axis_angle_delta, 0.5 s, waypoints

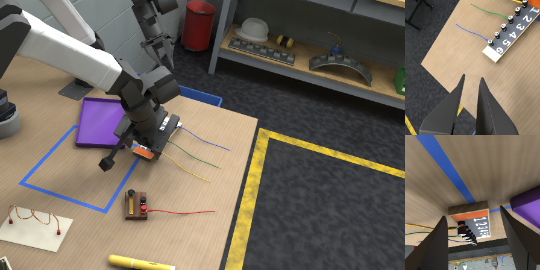R 349 87 16, 5 54 -84, -100 8 0, 75. L 305 303 136, 67 -29 -68, -73 -43 -53, 22. Camera 615 -600 654, -15 78 -60, 93 32 18

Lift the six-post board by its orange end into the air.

right position: 0.0 0.1 -0.3; rotation: 1.00 0.07 0.05 0.7; gripper: 3.9
left position: 0.5 -2.4 1.5; rotation: 0.72 -0.02 -0.69 31.7
